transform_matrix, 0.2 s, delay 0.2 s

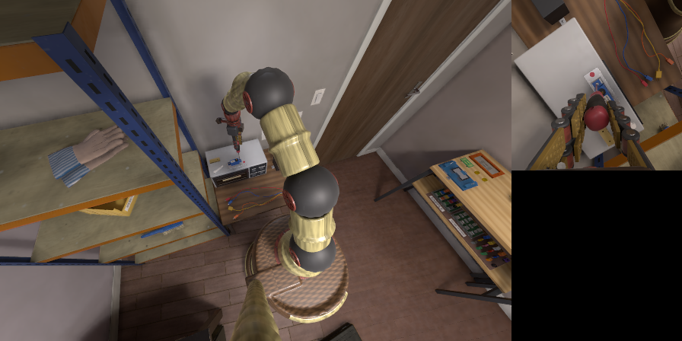R 661 88 205, -1 -1 -100, -86 50 1, 29. Base. Camera 44 174 1003, 46 -15 -88, -30 -95 0
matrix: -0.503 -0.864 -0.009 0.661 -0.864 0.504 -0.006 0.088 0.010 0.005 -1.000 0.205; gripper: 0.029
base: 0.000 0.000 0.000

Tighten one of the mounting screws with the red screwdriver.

matrix: 0.306 -0.952 -0.012 0.658 -0.952 -0.306 -0.004 0.089 0.000 0.013 -1.000 0.206; gripper: 0.020
